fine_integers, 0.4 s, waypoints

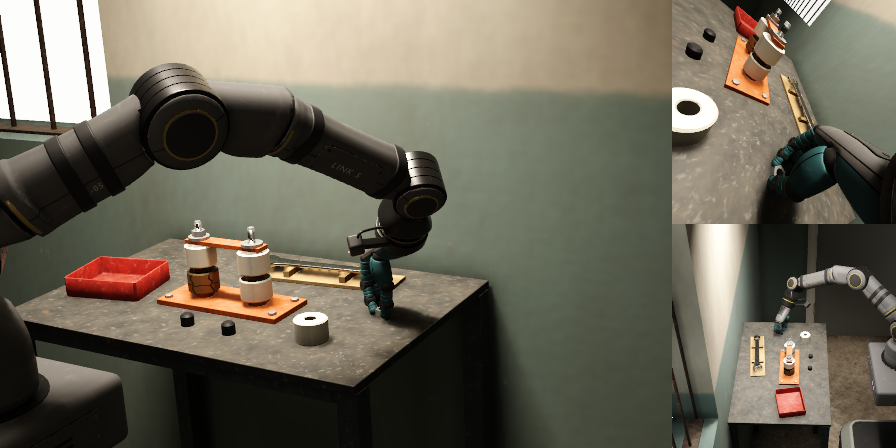R 540 -215 812, 0 0 -100, 65 76 0, 11, tips 12 27 104, 20 49 105, 5 52 105. Base. Camera -609 -860 1319, 82 50 -28, 51 -86 -6
53959,-21523,81201,10852,29480,-39,1068,1202,2714,10421,1990,4897,10483,542,5187,10511,0,0,0

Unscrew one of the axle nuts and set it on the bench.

53968,-21479,81076,10849,29486,-16,1445,1195,2463,10447,2012,5125,10508,543,5445,10540,-9,0,0
